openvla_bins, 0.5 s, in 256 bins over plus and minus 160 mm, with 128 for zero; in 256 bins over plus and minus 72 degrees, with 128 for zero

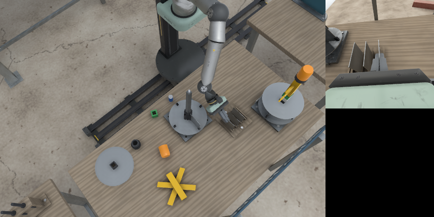R 347 61 1476, 57 78 24, -76 62 -20, 1. Base. Camera 2178, -7 -39 -92

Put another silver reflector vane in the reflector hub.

120 94 45 129 136 149 0 128 128 128
